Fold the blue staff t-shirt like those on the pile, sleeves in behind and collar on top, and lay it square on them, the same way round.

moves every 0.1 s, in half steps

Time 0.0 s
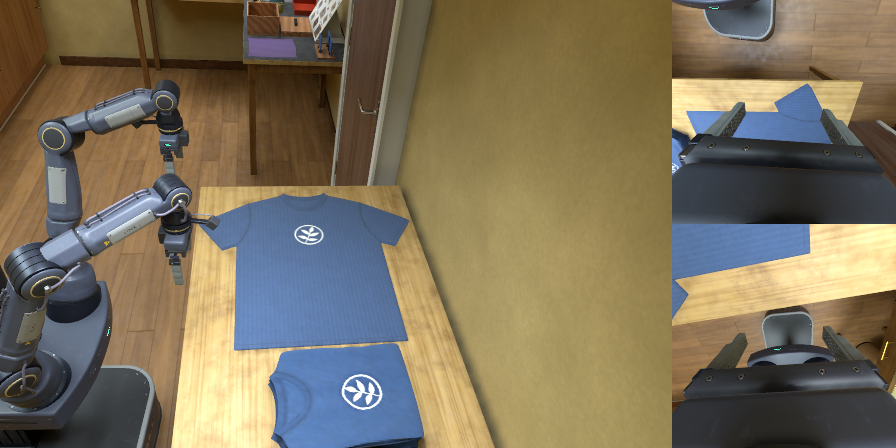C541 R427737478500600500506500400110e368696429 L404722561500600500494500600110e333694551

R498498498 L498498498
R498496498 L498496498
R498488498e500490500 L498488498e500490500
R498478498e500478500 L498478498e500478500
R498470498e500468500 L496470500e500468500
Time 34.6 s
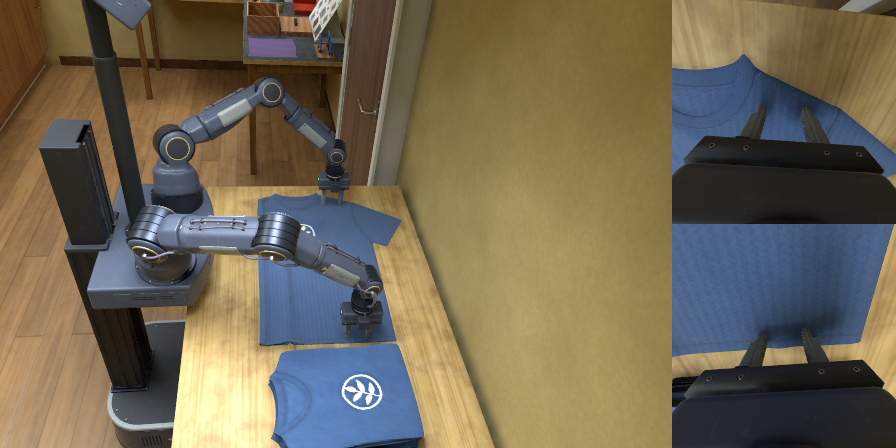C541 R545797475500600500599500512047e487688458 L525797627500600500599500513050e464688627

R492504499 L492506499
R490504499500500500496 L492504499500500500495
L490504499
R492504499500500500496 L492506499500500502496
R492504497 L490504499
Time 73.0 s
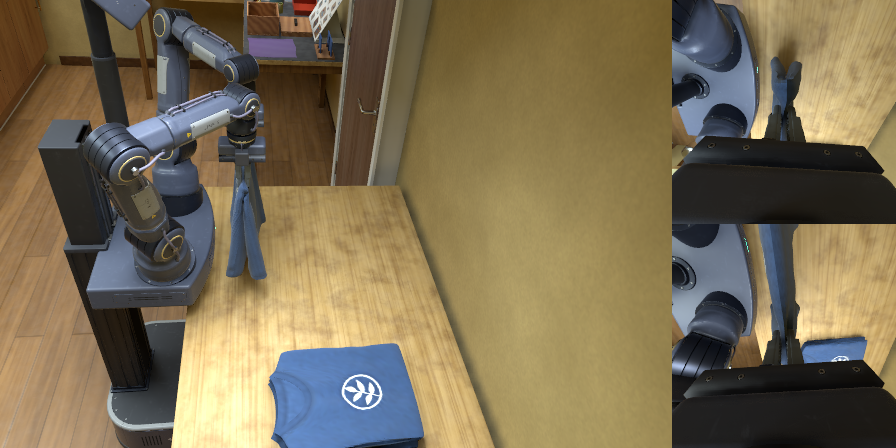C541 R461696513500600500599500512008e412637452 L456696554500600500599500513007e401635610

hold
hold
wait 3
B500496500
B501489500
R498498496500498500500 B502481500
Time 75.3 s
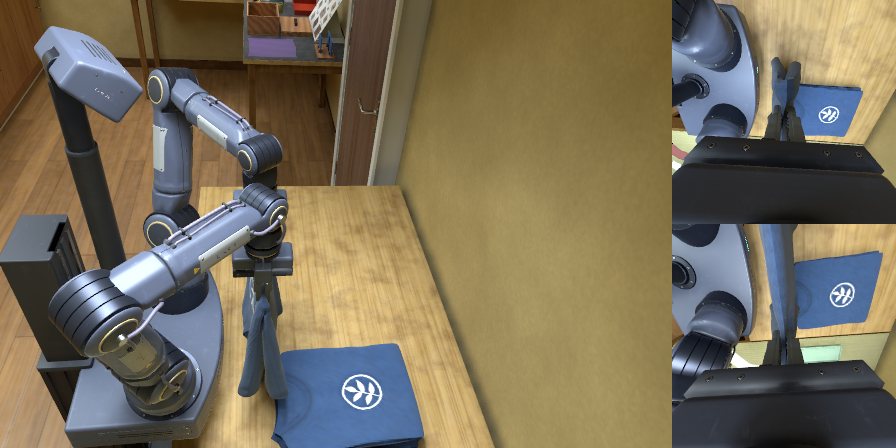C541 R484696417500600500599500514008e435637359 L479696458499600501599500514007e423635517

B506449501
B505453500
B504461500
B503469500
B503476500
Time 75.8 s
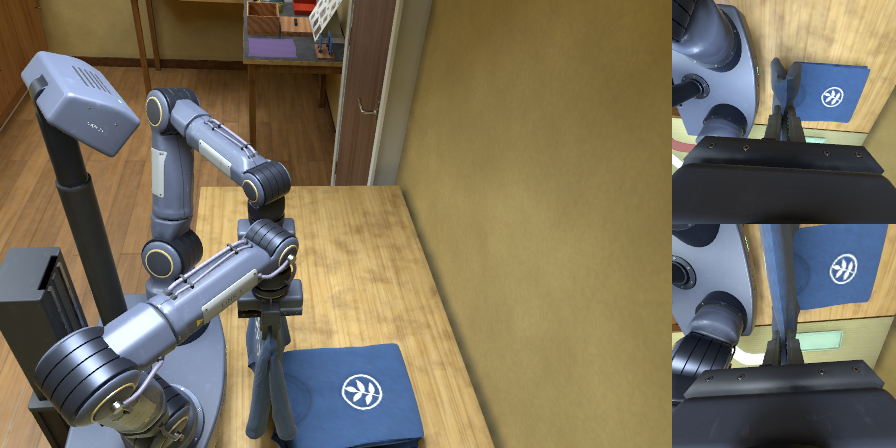C541 R490696396500600500599500514008e441637336 L484696437499600501599500514007e428635494

B502483500
hold
hold
hold
hold
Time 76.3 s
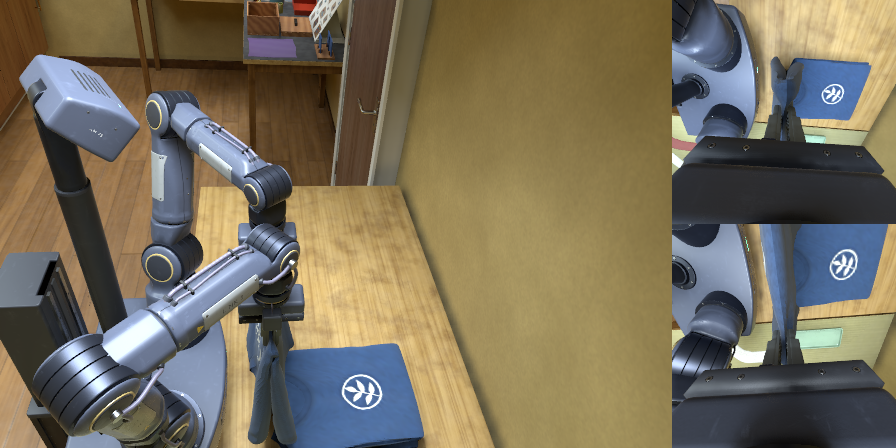C541 R490696394500600500599500514008e442637332 L484696435500600500599500514007e429635490

hold
hold
hold
hold
hold
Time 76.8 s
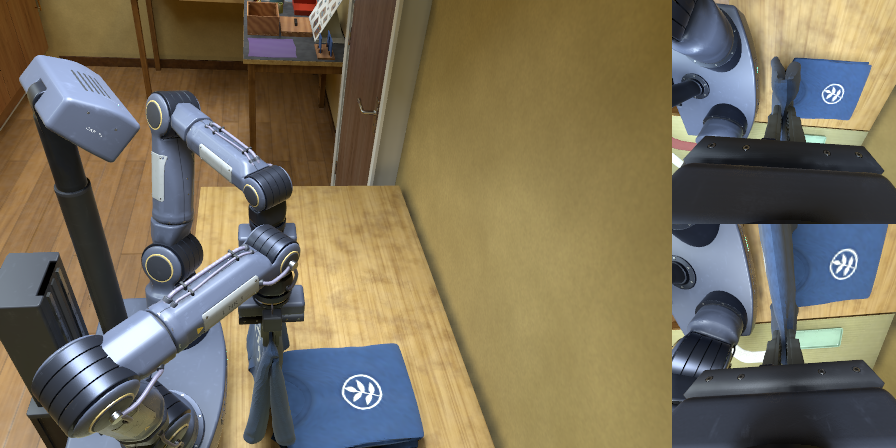C541 R490696393500600500599500514008e442637332 L484696435500600500599500514007e430635490

hold
hold
hold
hold
hold
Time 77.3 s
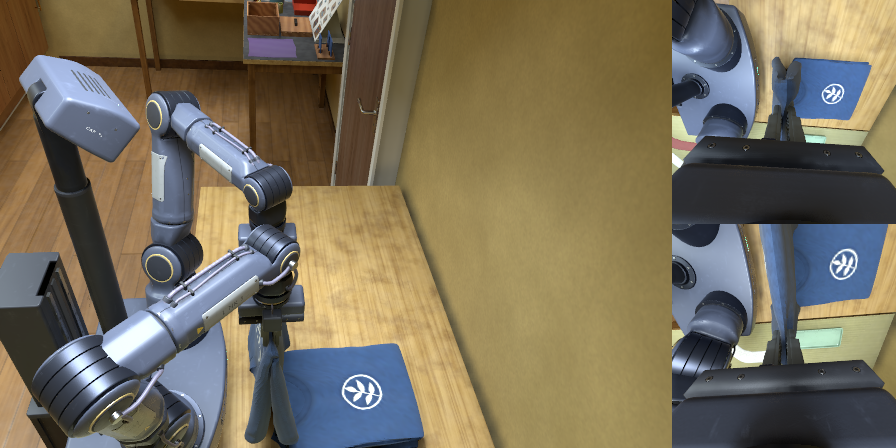C541 R490696393500600500599500514008e442637332 L484696435500600500599500514007e430635490

hold
hold
hold
hold
hold
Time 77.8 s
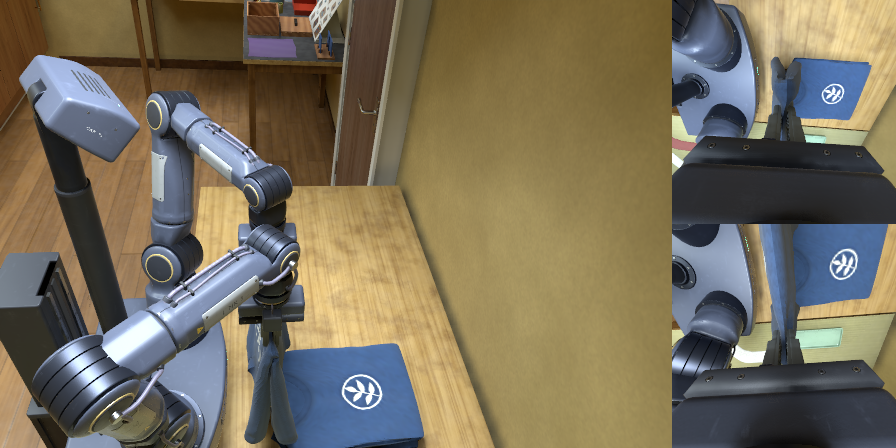C541 R490696393500600500599500514008e442637332 L484696435500600500599500514007e430635490

hold
hold
hold
hold
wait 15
R496500500 L498500500
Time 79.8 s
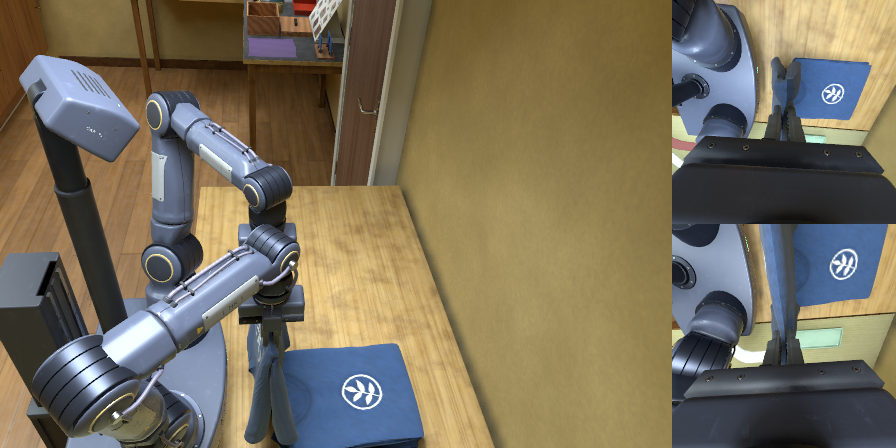C541 R490696393500600500599500514008e442637332 L484696435500600500599500514007e430635490

R496502498 L496502502
R496506500 L494506501
R494508499 L494508501
R492510499 L494510501
R494514499 L494514501
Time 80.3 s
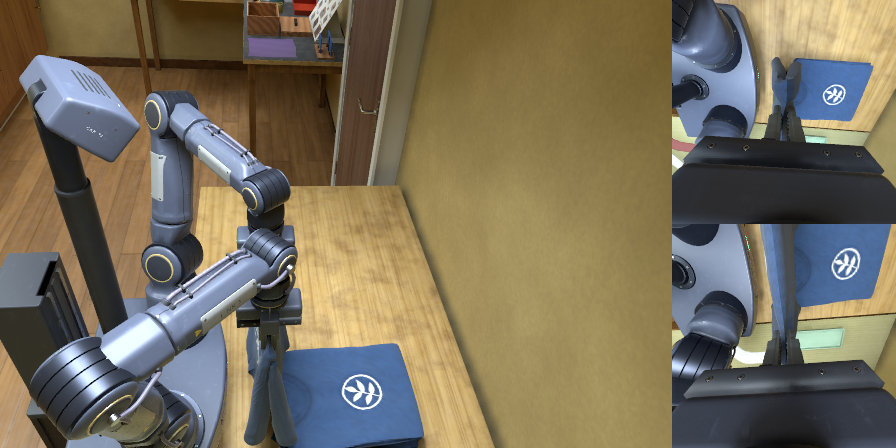C541 R489698393500600500599500514008e442637331 L483698435500600500599500514007e429635490

R494518501 L494516499
R494518501 L494518499
R496520500 L494520501
R496522500 L496522502
R500522502 L500524502
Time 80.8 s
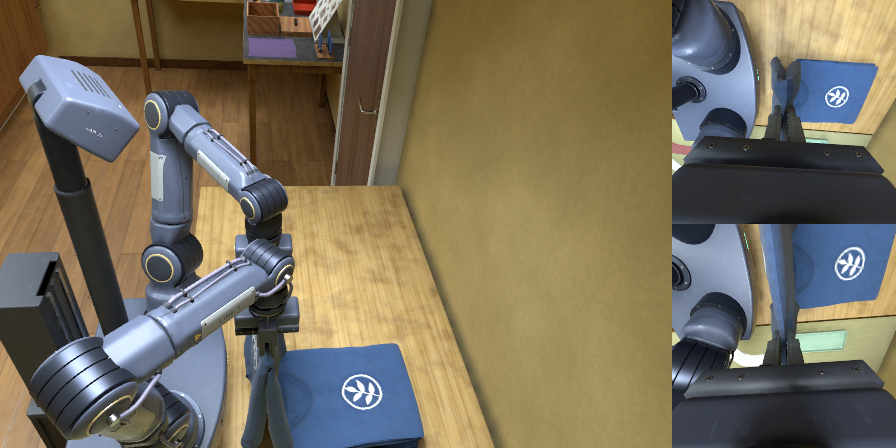C541 R488704393500600500599500514008e442637331 L483704435500600500599500514007e429635490

R504524500 L504524502
R512524501 L512522503
R520524504 L522524504
R530524505 L530524505
R538524506 L536526506
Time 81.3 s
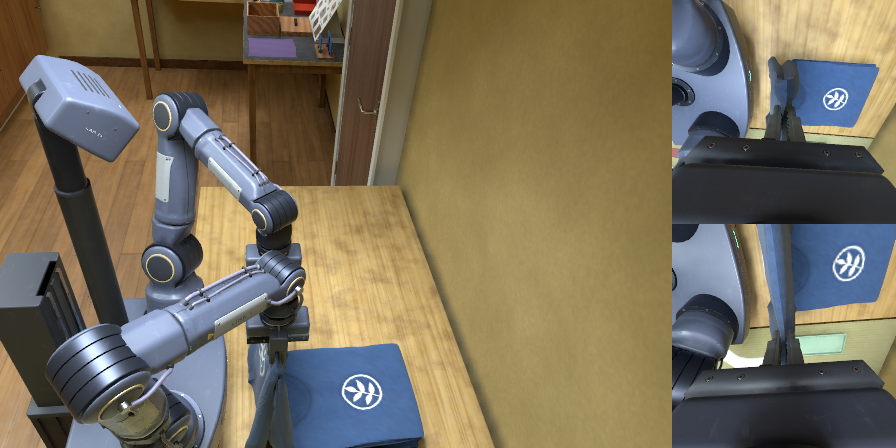C541 R494711394499600500599501514008e445635335 L488711436499600500599501514007e433635489

R538524506500500500500 L538526506498500500500
R536526506 L535524508
R536526506500500500500 L533524508500500500500
R537526508 L538526506
R537524508500498502500 L540526506500498500500
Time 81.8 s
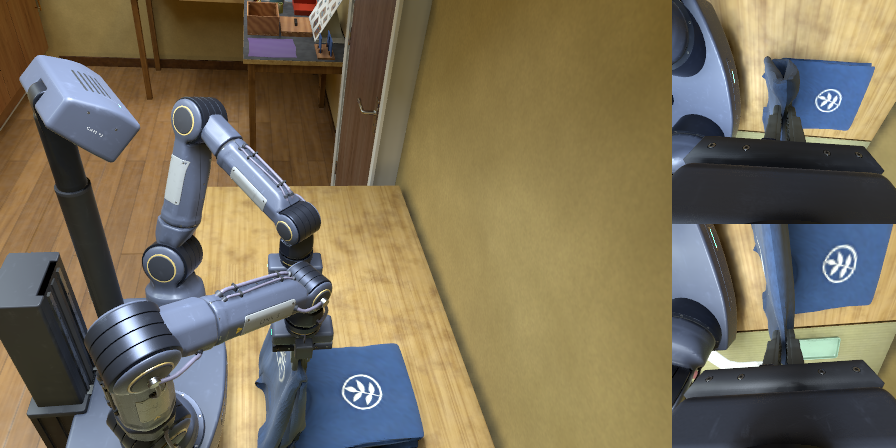C541 R505719396498600499599502514008e452634344 L499719438498600500599502514007e443636487

R537526508 L539526508500498502500
R539528508 L537528508
R538530506500500500500 L537530508
R538532506500500502500 L538532506500500502500
R540536506 L540536506
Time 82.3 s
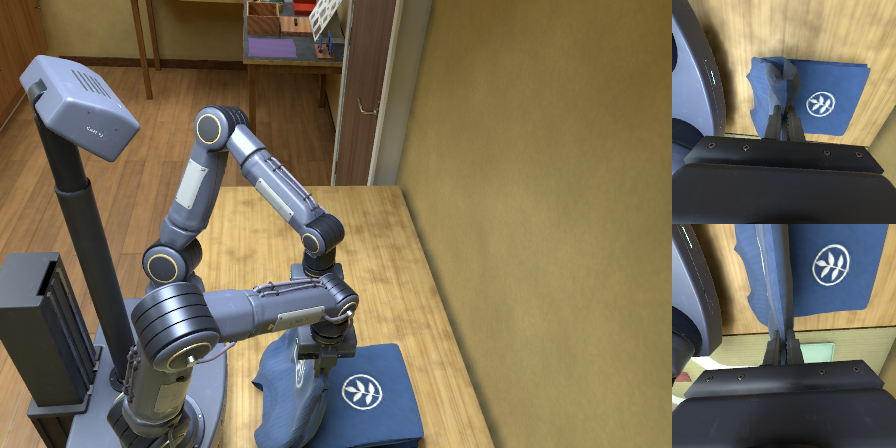C541 R517728398496600499599504514008e463634353 L511728440496600500599504514007e455639485

R542536506500500502500 L539536508500500502500
R539536508 L537536508
R537536508500498502500 L538538506500498502500
R538538506500498502500 L538538506
R540540506500500502500 L540538506500500502500
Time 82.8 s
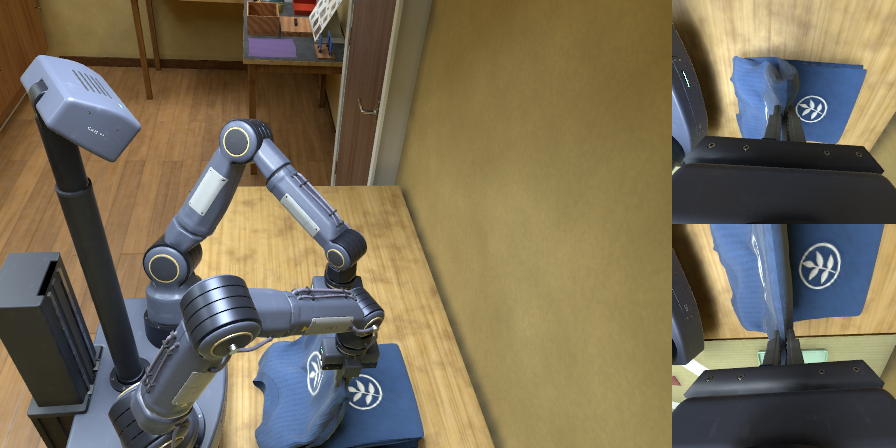C541 R528739400493600499599507514008e475638362 L522739441494600499599506514007e468644484

R540540506500500502500 L539538508500500504500
R538538506500498504500e543526531 L537538508
R536536506e543528531 L538538506500498502500
R538536506500500502500e544530525 L538538506500500504500
R537538508500500504500e546534523 L538538506500500504500
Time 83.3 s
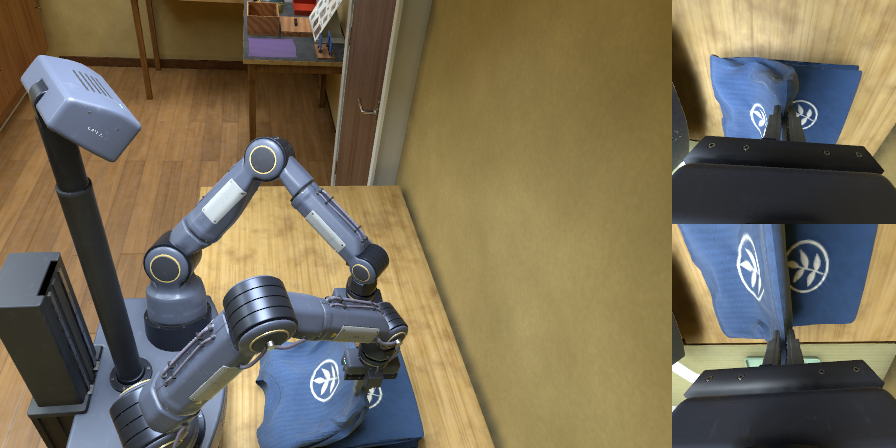C541 R539750402490599498598510514008e488646369 L534750443490599499598510514007e480653482

R535536508500500504500e544536521 L535536508500498504500
R536534506500500504500e542536519 L535534508
R536534506e542540519 L536534506498500504500
R536534506500500504500e538540518 L536534506
R534534506 L534534506500500504500
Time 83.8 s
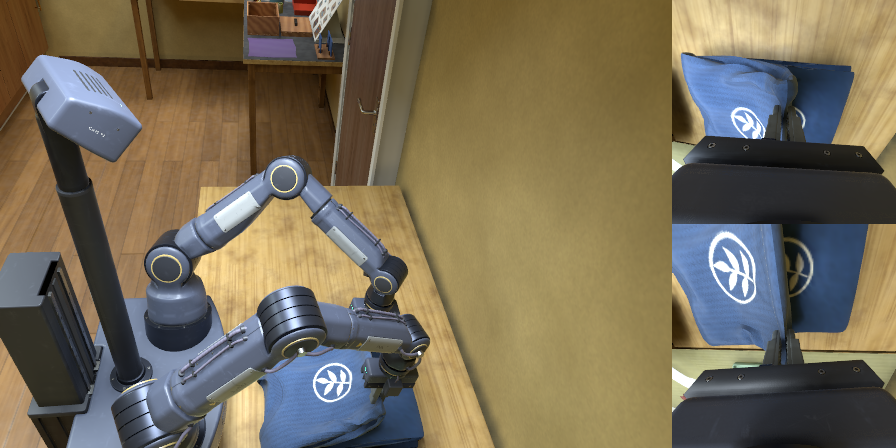C541 R550760403486599498598515514008e499656375 L544760445486599498598514514007e491663480

R532532505502498504500 L532532505
R532532505502498504500 L530532505500500504500
R530530505500500504500 L530528505500498504500
R530528505 L530528505500498504500
R528526505500500504500 L528526505500500504500
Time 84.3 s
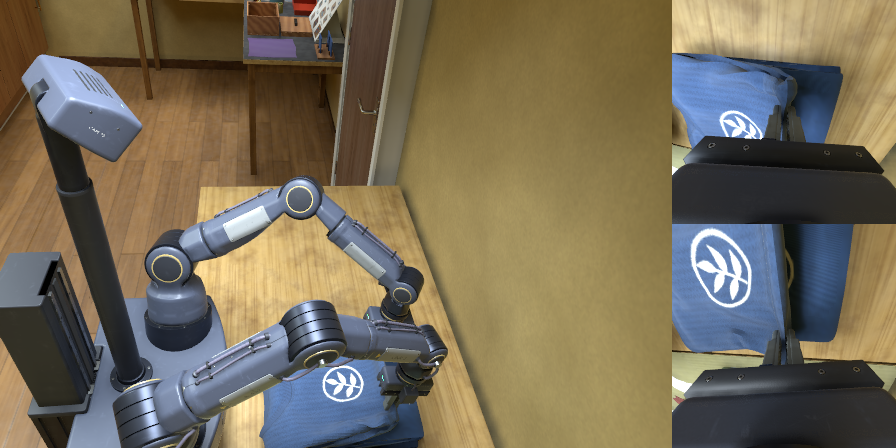C541 R559768405482598498597518514008e508668378 L553768446482598497597519514007e499674477

R526524505 L526524505
R524522503500500504500 L526522505500500502500
R524520505 L524522505500500504500
R522520504500500502500 L522520504
R520518502500500502500 L518516504500500502500
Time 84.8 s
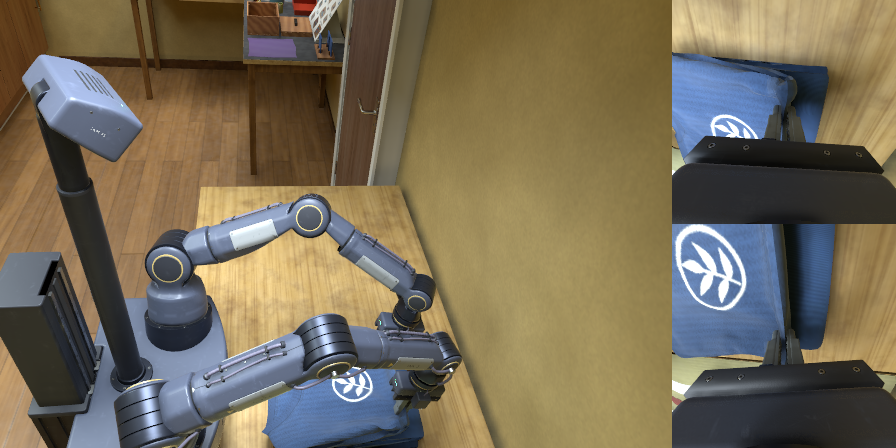C541 R566775406479598497597522514008e514679380 L560775448479598497597521514007e504685474

R518516502500500502500 L518514504500500502500
R516514504500498502500 L516514502500498502500
R514512503500498502500 L514512501500498502500
R512510501500500502500 L512510501500500502500
R510508501 L510510501
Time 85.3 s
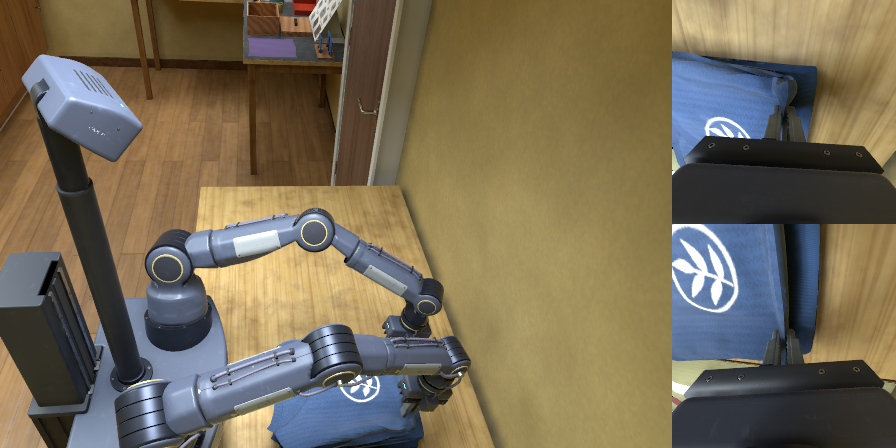C541 R570778407476597497596524514008e517688382 L564778448476597497596524514007e507693471

R508506501500500502500 L508506501500500502500
R506506501 L504504502
R504504500 L502504500
R500502500 L502502500
hold
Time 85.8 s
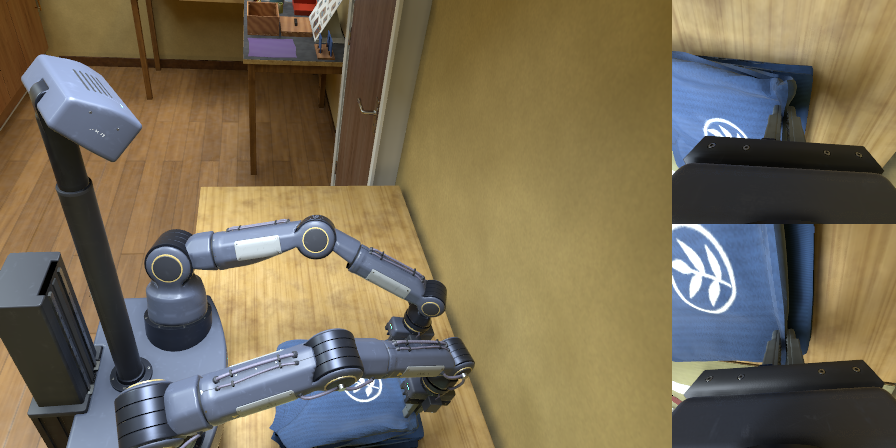C541 R572780407475597497596525514008e519692383 L566779448475597497596525514007e508697470

hold
hold
R502500500 L500500502
R506498499500500498500 L502500502
R508498499 L504498502502500498500
R506498499500500496500 L504498500
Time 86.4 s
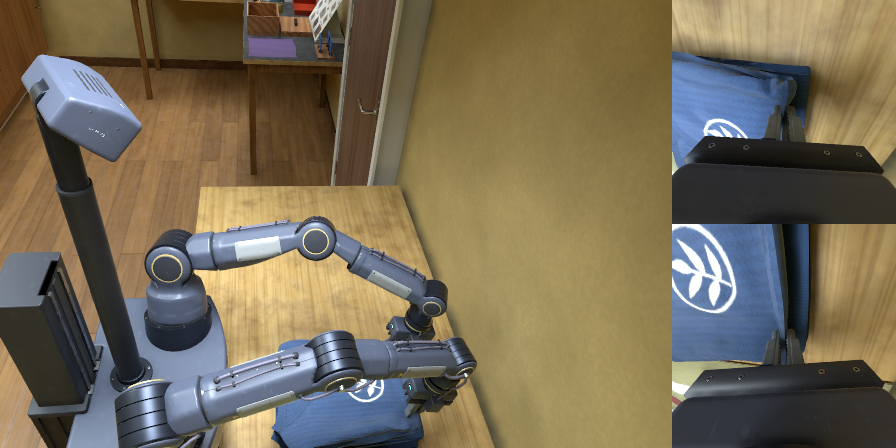C541 R573779407476597497596525514008e519693383 L567779449476597497596524514007e509698469

R504498500 L504498500
R504498500500500498510 L504498500500500498510
R504498500500500498506 L502498500500500498507
R502498500500500496514 L502498500500500496515
R504498500 L504498502
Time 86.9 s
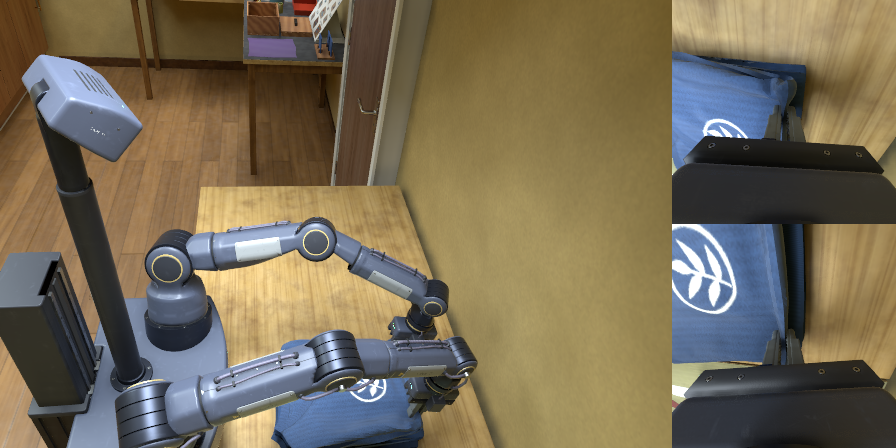C541 R575779407478597497596522514012e519693383 L568779449478597497596522514013e509698469

R506496501501500494522 L506496503500500496523
R506496501501500494500 L506496501501500494500
R506494501501500494522 L506494501501500494521
R508496501501500494500 L506496501501500494500
R506496501501500494504 L508496501501500494504
